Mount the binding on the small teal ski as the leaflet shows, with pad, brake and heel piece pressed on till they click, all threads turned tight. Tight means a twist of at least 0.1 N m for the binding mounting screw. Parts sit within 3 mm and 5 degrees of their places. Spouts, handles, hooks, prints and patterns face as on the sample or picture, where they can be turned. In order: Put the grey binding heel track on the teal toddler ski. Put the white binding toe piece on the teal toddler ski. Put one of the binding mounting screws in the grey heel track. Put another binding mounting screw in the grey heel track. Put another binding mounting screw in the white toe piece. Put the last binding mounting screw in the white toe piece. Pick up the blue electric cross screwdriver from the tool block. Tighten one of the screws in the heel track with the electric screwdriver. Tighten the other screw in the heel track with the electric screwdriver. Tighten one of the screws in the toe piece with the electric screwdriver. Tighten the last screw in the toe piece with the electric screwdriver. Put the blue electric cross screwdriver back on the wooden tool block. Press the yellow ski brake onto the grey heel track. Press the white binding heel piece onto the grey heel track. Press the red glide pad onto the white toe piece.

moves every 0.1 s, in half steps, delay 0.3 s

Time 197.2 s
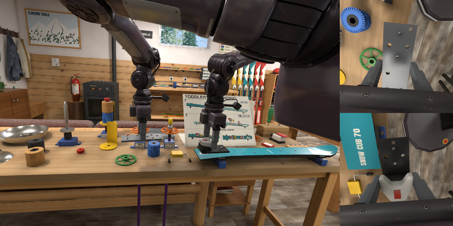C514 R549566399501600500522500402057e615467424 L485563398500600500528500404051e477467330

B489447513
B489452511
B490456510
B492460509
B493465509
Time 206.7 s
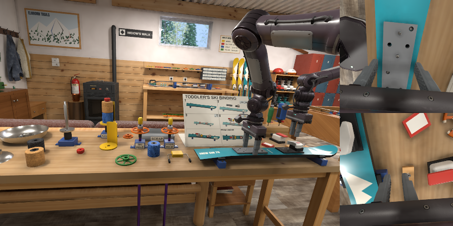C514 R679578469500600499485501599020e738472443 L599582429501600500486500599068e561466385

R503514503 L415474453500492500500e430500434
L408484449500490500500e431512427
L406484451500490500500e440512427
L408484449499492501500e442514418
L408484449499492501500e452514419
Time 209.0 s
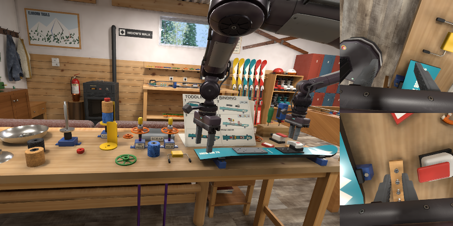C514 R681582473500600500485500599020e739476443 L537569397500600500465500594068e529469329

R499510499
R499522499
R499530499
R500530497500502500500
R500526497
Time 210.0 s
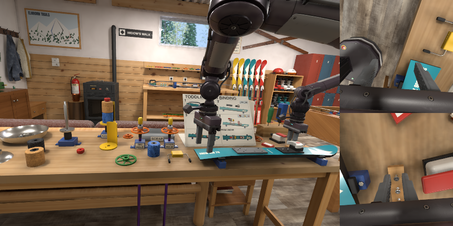C514 R680591473500600500486500599020e736480445 L538569397500600500465500594068e529469329

hold
hold
R503498500
hold
hold
hold
R501500499500500500480
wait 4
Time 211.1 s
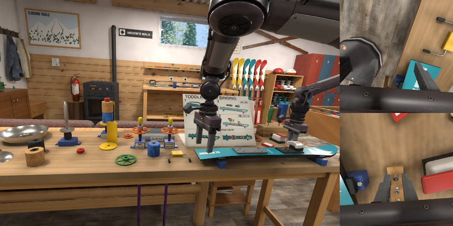C514 R681591473500600500486500599019e736480445 L538569397500600500465500594068e529469329

hold
R501488499
R501470499
R496444496
R488418492
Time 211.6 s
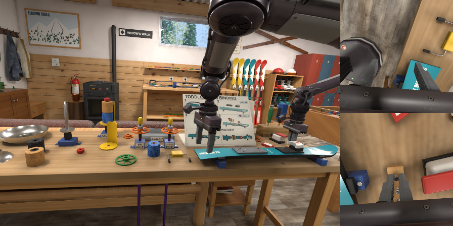C514 R681590473500600500486500599009e736479445 L538569397500600500465500594068e529469329

R467418483
R438438469
R412464459
R401486454
R399498452
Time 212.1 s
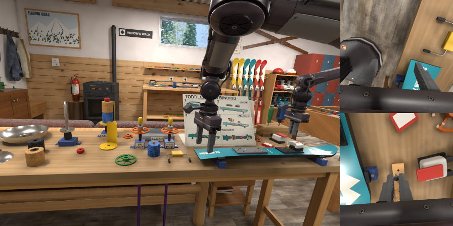C514 R671572468500600500486500599009e736474444 L538569396500600500465500594068e529469329

R401500454 L501498499
R402500452
R401498454
R401500454
R401502454
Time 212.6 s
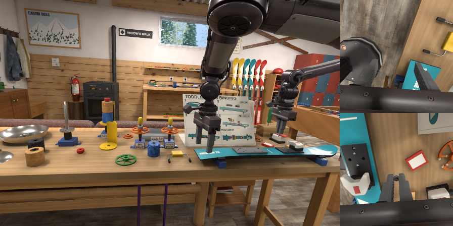C514 R643571456500600500486500599009e714474451 L537569397500600500465500594068e529469329

R399504452e388492488
R401504454e388484480
R402502455
R404504454
R407506456
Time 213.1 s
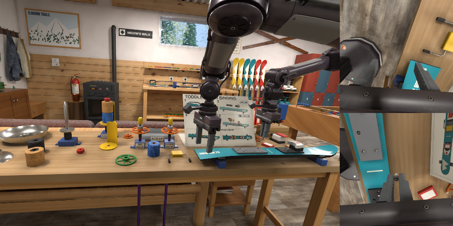C514 R615572443500600500486500599009e685474449 L537569397500600500465500594068e529469329

R411506458
R428510466
R455518477
R480516489
hold
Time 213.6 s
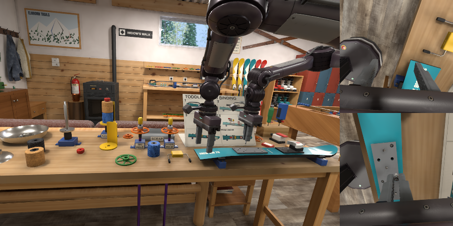C514 R592575433500600500486500599009e661478439 L537569397500600500465500594068e529469329

hold
hold
hold
hold
R501502499501498499500
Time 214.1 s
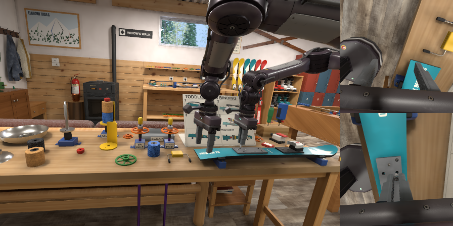C514 R589577432500600500486500599009e658479437 L538569397500600500465500594068e529469329

R501506501
R501508501
R503508500
R504508498
R504508498
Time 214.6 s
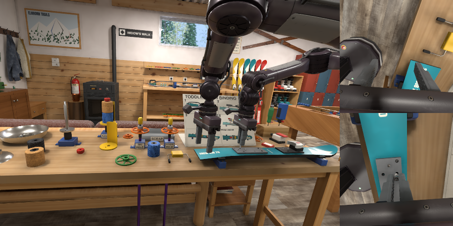C514 R589578432501600500485500599009e657480436 L537569397500600500465500594068e529469329

R503508500
R503508500
R504508498
R503508497
hold
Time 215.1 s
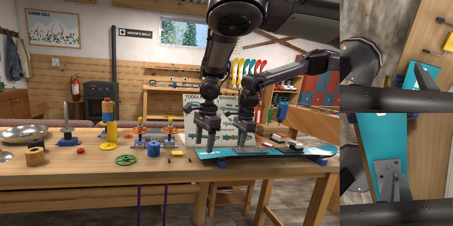C514 R589581432501600500485500599009e657482436 L537569397500600500465500594068e529469329

hold
hold
R503498500500500500511
hold
hold
